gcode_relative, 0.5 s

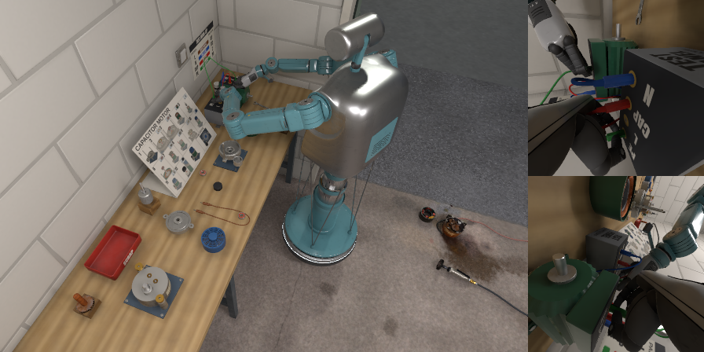R 667 93 130, 85 29 -45, -32 95 1, 0, tips 12 37 105, 18 57 109, 6 45 62. L 668 241 99, 64 43 -63, -57 82 -2, 0, tips 14 -35 106, 18 -56 110, 6 -46 62. Base. Camera -563 1053 1323, 44 -43 -79, -68 -73 2

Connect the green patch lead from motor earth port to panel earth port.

T1 G91 G1 X0.2 Y0.0 Z15.4
T2 G91 G1 X-0.1 Y-0.1 Z15.9 A0.0 B0.0 C0.0 S0.0
